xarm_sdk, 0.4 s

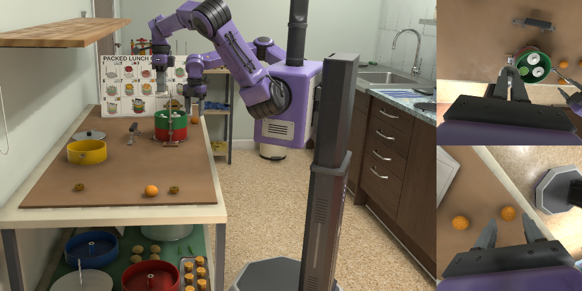R 519 -161 64, 0 0 -100, -100 1 0, 54. L 491 154 230, 0 1 -100, 38 -93 -1, 13. Base. Camera -304 1433 536, 38 -86 -33, -91 -41 2
right.set_servo_cartesian([518.9, -160.7, 63.8, -180.0, 0.2, -90.6])
right.set_gripper_position(492)
left.set_servo_cartesian([490.5, 153.9, 230.4, -179.7, -0.2, 22.1])
left.set_gripper_position(114)
base.move(0.0, 0.0, 0.0)

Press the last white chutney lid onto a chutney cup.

right.set_servo_cartesian([519.0, -160.6, 63.8, -180.0, 0.3, -90.6])
left.set_servo_cartesian([478.3, 81.3, 183.1, -180.0, 0.1, 0.1])
left.set_gripper_position(0)
